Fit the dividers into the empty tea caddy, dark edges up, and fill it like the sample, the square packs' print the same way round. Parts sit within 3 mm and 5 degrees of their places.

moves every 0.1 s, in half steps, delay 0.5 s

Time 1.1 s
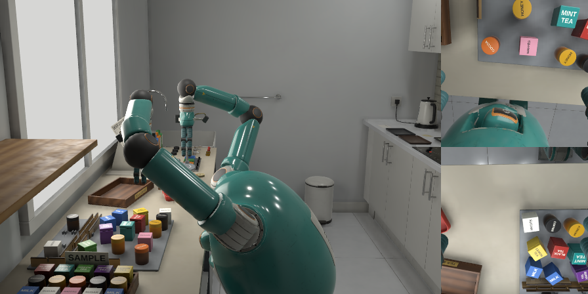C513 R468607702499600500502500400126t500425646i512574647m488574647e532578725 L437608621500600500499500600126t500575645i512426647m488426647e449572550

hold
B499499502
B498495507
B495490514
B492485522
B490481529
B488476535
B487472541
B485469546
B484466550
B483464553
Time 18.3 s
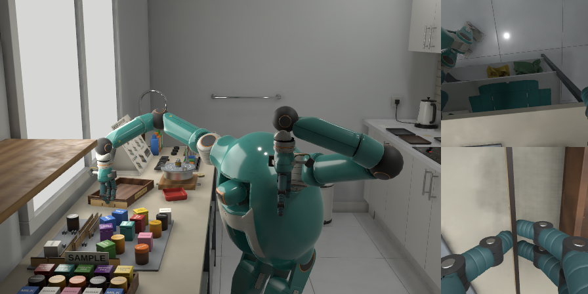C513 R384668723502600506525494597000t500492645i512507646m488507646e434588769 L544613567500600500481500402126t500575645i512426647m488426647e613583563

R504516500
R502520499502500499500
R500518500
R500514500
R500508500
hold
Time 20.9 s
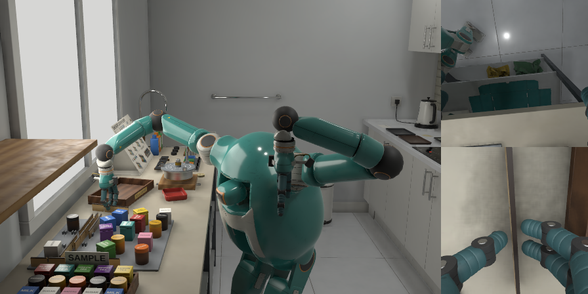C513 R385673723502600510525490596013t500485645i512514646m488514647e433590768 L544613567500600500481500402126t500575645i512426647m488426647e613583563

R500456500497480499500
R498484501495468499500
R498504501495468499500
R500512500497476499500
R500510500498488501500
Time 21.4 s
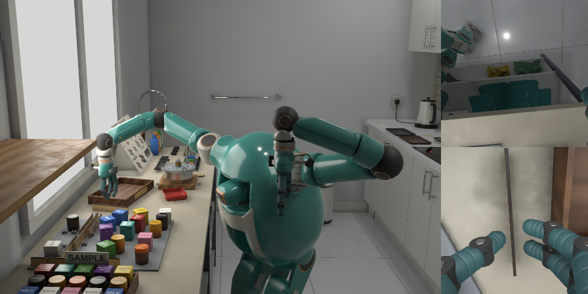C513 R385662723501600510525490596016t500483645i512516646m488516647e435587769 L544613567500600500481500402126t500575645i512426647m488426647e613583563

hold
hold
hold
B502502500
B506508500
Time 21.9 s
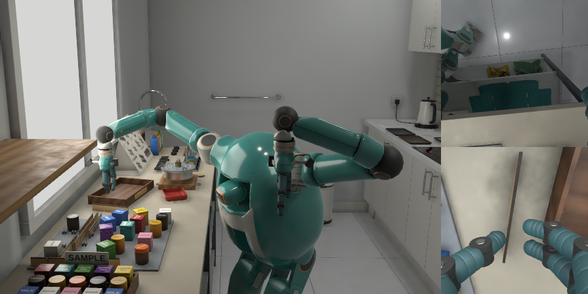C513 R385655723500600507503493600016t500483645i512516646m488516647e437585770 L544613567500600500481500402126t500575645i512426647m488426647e613583563

L501500497502500499500 B512517500
L500502493 B518524500
B522529500
B524530500
B523528500
B519524500
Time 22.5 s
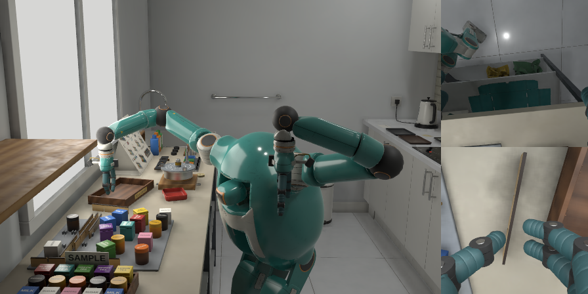C513 R385656722500600506501494600016t500483645i512516646m488516647e438585769 L544612566500600500481500402126t500575645i512426647m488426647e613583561

B513518500
B507509500
L501498506
hold
hold
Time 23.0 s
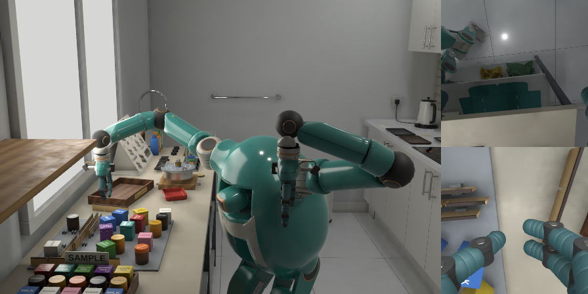C513 R385656703500600506501494600016t500483645i512516646m488516647e438585751 L544613546501600501481501402126t500575645i512426647m488426647e613583543

hold
hold
hold
hold
R500498488
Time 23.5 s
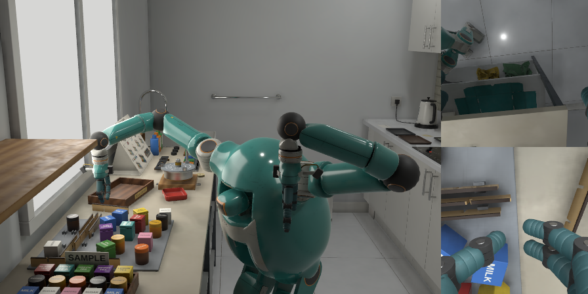C513 R385656696500600506501494600016t500483645i512516646m488516647e438585745 L544613540500600501481501402126t500575645i512426647m488426647e613583536

R501494469
R499496434
R498498402
R498500381
R498500374
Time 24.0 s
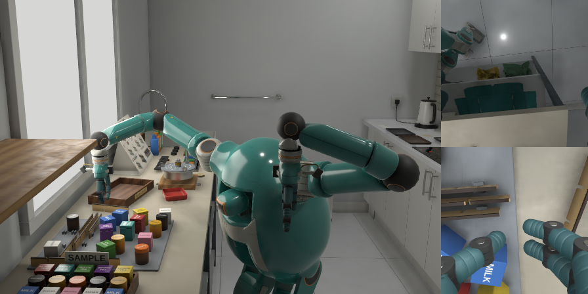C513 R385656697500600506501494600016t500483645i512516646m488516647e438585745 L544613541501600501481501402126t500575645i512426647m488426647e613583537

R500502373
R501502370499500498500
R499502371e454526393
R499502371
R499500371
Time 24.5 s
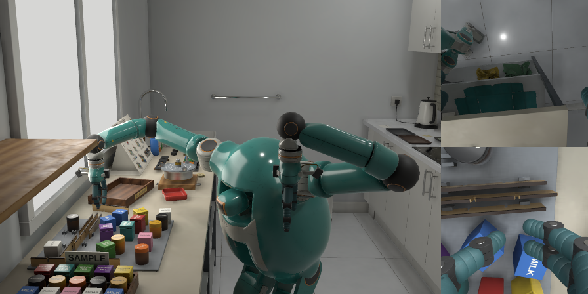C513 R385655677500600506501494600016t500483645i512516646m488516647e427592735 L544613541501600501481501402126t500575645i512426647m488426647e613583537

R499502371
R499502371500500500500
R500502373
R501502379
R502502388500498500500
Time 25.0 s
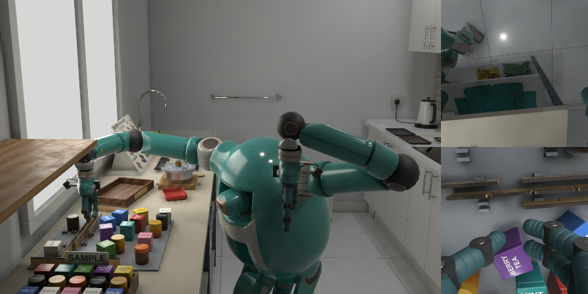C513 R385655642500600506501494600016t500483645i512516646m488516647e414601708 L544613541501600500481501402126t500575645i512426647m488426647e613582537

R502502420
R500500456
R498500485
hold
hold
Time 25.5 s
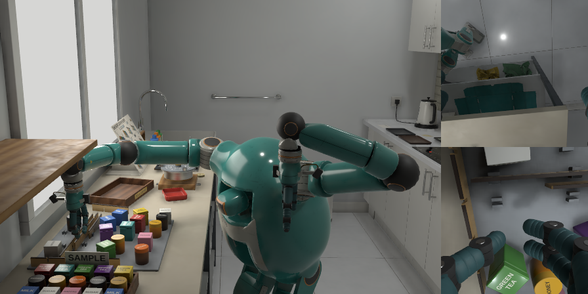C513 R385655608500600507501493600016t500483645i512516646m488516647e413604674 L544613541501600501481501402126t500575645i512426647m488426647e613582537

hold
R497522499
R497544499
R497554499500502500500
R499548498
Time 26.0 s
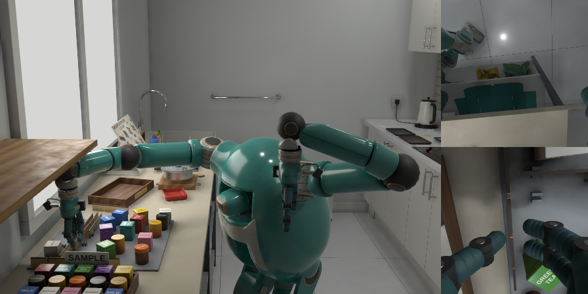C513 R385655597500600507500493600016t500483645i512516646m488516647e417604660 L544613541501600501481501402126t500575645i512426647m488426647e613582537

R500542500
R500536500
R500524500
R500514500
R500508500
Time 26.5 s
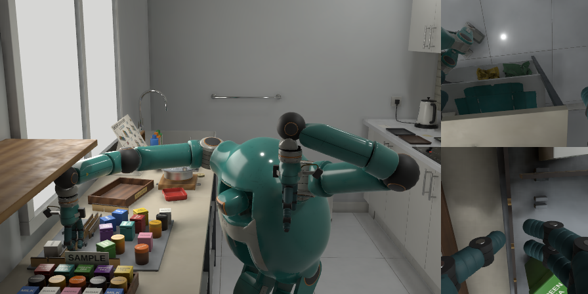C513 R385662597500600507501493600016t500483645i512516646m488516647e417608660 L544613541501600501481501402126t500575645i512426647m488426647e613583537

hold
hold
hold
Rt500505500i500495500m500495500
hold
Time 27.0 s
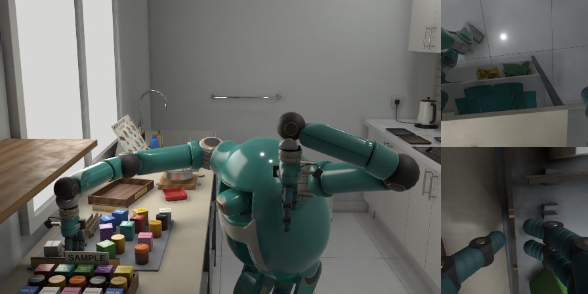C513 R385670596500600507501493600016t500483645i512516646m488516647e417612660 L544613541501600501481501402126t500575645i512426647m488426647e613583537

Rt500505500m500495500
Rt500505500i500495500m500495500
Rt500505500i500495500m500495500
Rt500505500i500495500m500495500
Rt500501500i500495500m500494500
Rt500505497i500497498m500496498
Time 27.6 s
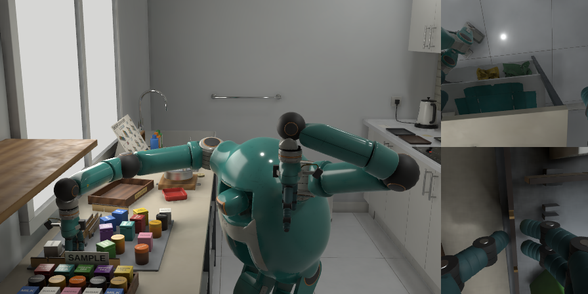C513 R385671596500600507501493600009t500487645i512513647m488513647e417612660 L544613541501600501481501402126t500575645i512426647m488426647e613583537

R500500500t500514493i500491495m500490495
Rt500522488i500485492m500485492
R500492500t500523487i500483492m500484491
R500478500i500483492m500483492
R500454500m500483491
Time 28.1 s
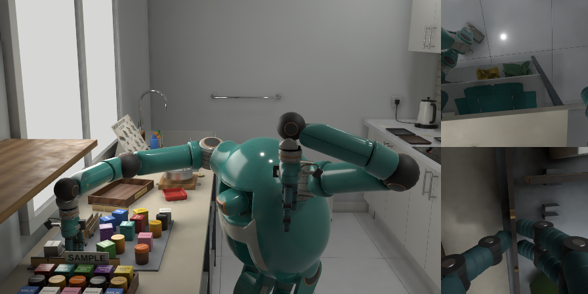C513 R385671596500600507501493600001t500490646i512508647m488508648e417612660 L544613541501600501481501402126t500575645i512426647m488426647e613582537

R502430499t500521488
R508428498
R521450500
R546474499
R575488498
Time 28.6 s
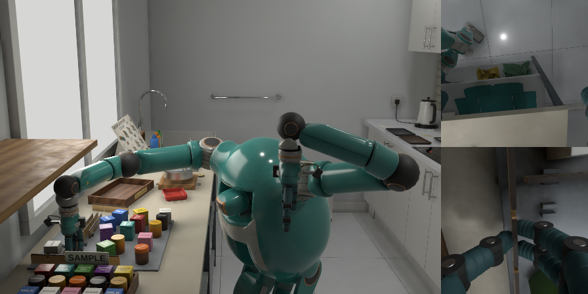C513 R384668596500600507501493600000t500492645i512508646m488507646e417611660 L544613541501600501481501402126t500575645i512426647m488426647e613583537

R597496497
R607498498
R611498496
R606500496
R591492501502500499500
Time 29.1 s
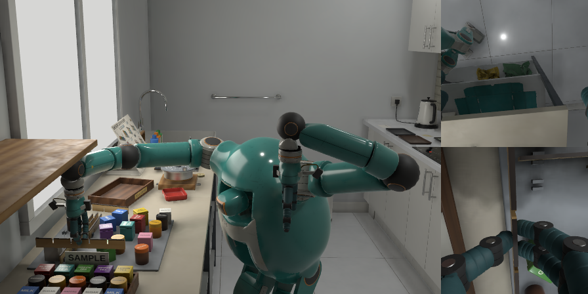C513 R392654596500600506501494600000t500492645i512507646m488507646e416604662 L544613541501600501481501402126t500575645i512426647m488426647e613583537

R564476507502502499500e500482500
R529470530500508500500e494464526
R501480566500520500500e486468568
R484490600500530500500e483480602
R479500619501534497500e489490620
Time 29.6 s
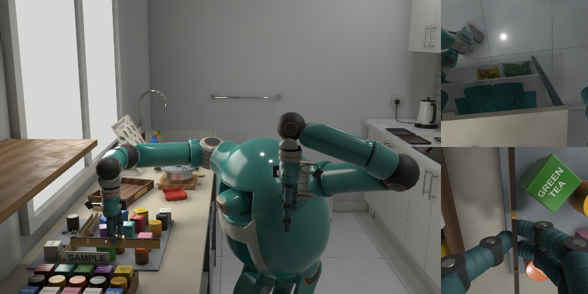C513 R420654596500600506501494600000t500492645i512507646m488507646e415605667 L544613541501600501481501402126t500575645i512426647m488426647e613583537

R476500625501534497500
R477498627500536500500
R479502628502536499500
R478498629502538499500
R477498627502538499500
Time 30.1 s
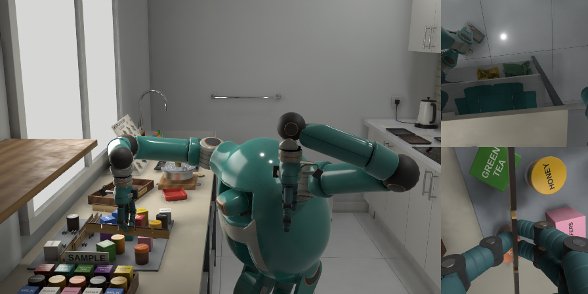C513 R424650612501600506518494598000t500492645i512507646m488507646e412599679 L544613541501600501481501402126t500575645i512426647m488426647e613583537

R478500626501536502500
R478500626501536502500
R478498626502536499500
R478498629502536499500
R478498629500536500500
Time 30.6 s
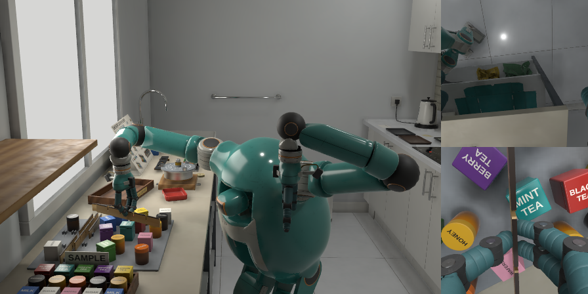C513 R418650646504600505550494587000t500492645i512507646m488507646e416595715 L544613541500600501481501402126t500575645i512426647m488426647e613583537

R478498626500536500500
R478498626500536500500e586464545
R478500629500538500500e578472535
R478500629500538500500e570476524
R478500626502536499500e557480515
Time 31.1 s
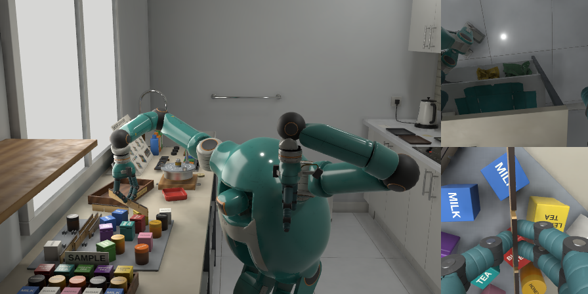C513 R413650677505600504573494568000t500492645i512507646m488507646e437584744 L544613541500600501481501402126t500575645i512426647m488426647e613583537

R478498626503536501500e545486511
R478496626501536502500e536490509
R478498629500536500500e523494508
R478500626500536500500e509498504
R477500624500536500500e499504503
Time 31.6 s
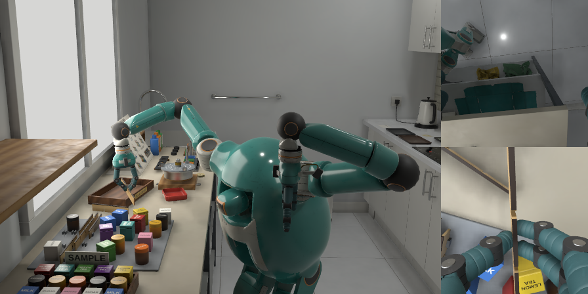C513 R406650714507600500593493535000t500492645i512507646m488507646e460574755 L544613541501600501481501402126t500575645i512426647m488426647e613583537

R479500623501536502500e489510502
R478500621501536502500
R481506606501532502500
R486516575501522502500
R491534544500512500500
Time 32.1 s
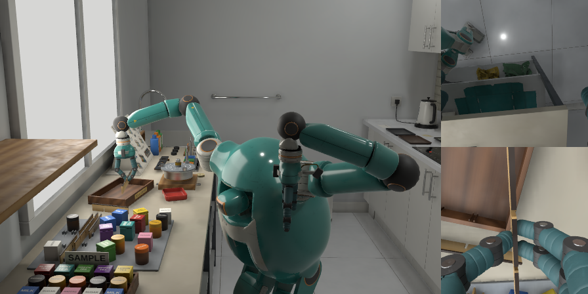C513 R400650745507600498600493506000t500492645i512507646m488507646e468572758 L544613541500600501481501402126t500575645i512426647m488426647e613583537

R496552516
R498554504503502501500
R500538500
R500520500
hold
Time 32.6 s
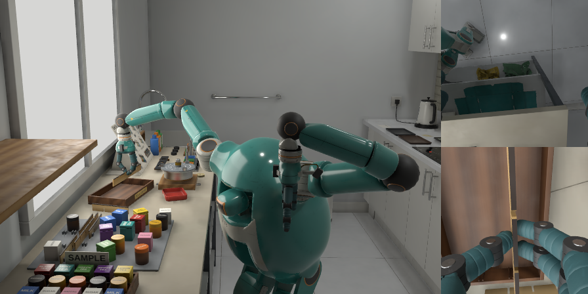C513 R395651774506600496597494477000t500492645i512507646m488507646e462576757 L544613541500600501481501402126t500575645i512426647m488426647e613583537

R499502498
hold
hold
R500502500499498498500
R501504502498498497500
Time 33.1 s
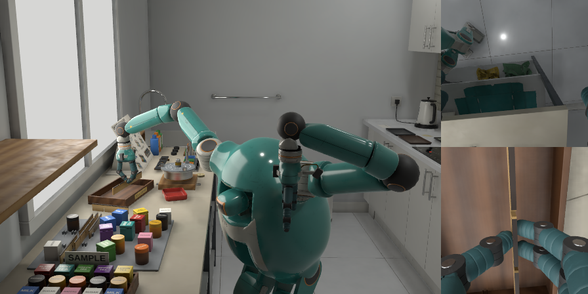C513 R395662776506600497596494474000t500492645i512507646m488507646e459578757 L544613541500600501481501402126t500575645i512426647m488426647e613583537

R501506502498498497500
R501508502
R500510500
R501508502
R501506502498500501500
R500504504
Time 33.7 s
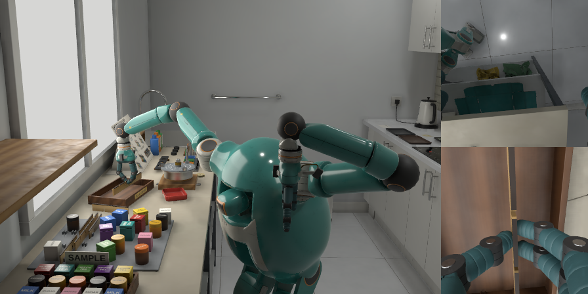C513 R395663776507600496597493476000t500492645i512507646m488507646e458579757 L544613541501600501481501402126t500575645i512426647m488426647e613583537

R499506503502500499500
R501508502
R501516502504500500500
R500522500
R501524502502500499500
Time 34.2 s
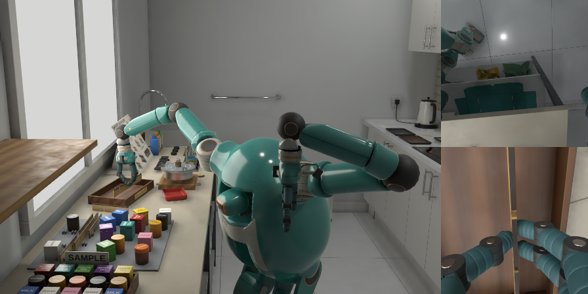C513 R395665777507600495597492476000t500492645i512507646m488507646e457579756 L544613541501600501481501402126t500575645i512426647m488426647e613583537

R501524502
R501524502502500499500
R501526502
hold
hold
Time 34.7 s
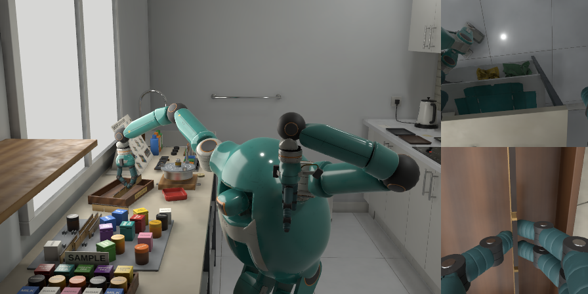C513 R395668776508600498597492476000t500492645i512507646m488507646e455580756 L544613541501600501481501402126t500575645i512426647m488426647e613583537

hold
R503508501
R503502501e506504506
R503490501
R503476501
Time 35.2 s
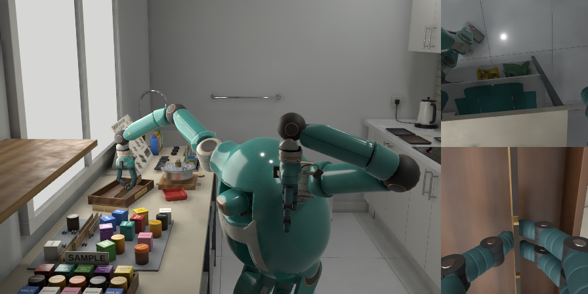C513 R395671777508600498597492476000t500493644i512508646m488508646e454581755 L544613540501600501481501402126t500575645i512426647m488426647e613583537

R503464501
R502458499
R502466499
R500470500
hold
R500488500
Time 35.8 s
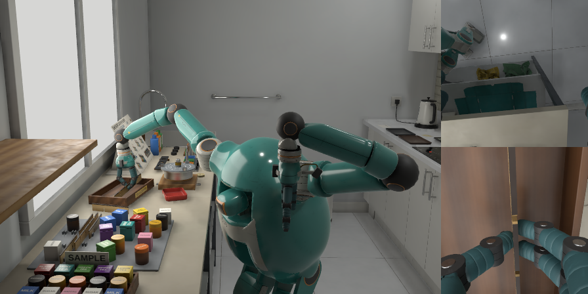C513 R395668777508600498597491476000t500493644i512508646m488508646e455581756 L544613541501600501481501402126t500575645i512426647m488426647e613583537

hold
Rt500522487m500483492
hold
R503498498
R505504497
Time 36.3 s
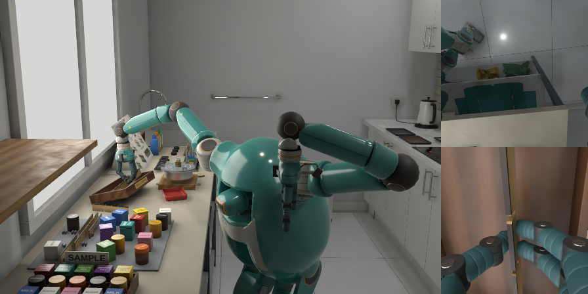C513 R395662777508600498597491476000t500492645i512508646m488508646e457579757 L544613541501600501481501402126t500575645i512426647m488426647e613583537

R508508498
R510510497
R510512497
R508514498
R508512498
R506510499
R504506500
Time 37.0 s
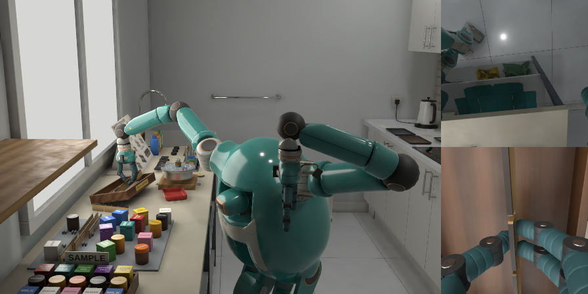C513 R396664776508600498597492476000t500492645i512508646m488507646e458579757 L544613541501600501481501402126t500575645i512426647m488426647e613583537

R504504500
R502502499
R502502499
hold
hold
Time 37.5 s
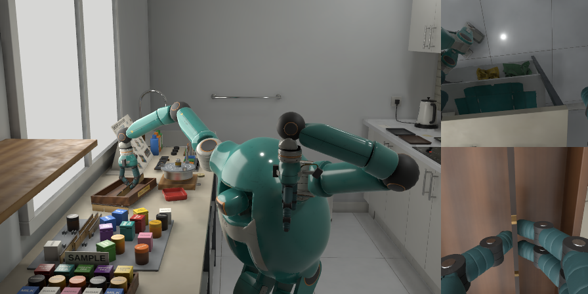C513 R398668776508600498597492476000t500492645i512508647m488508647e458579757 L544613541501600501481501402126t500575645i512426647m488426647e613583537

hold
R500502500t500511494i500491496m500491496
Rt500501500i500499500m500499500
Rt500498500i500501500m500501500
Rt500497500i500503500m500503500
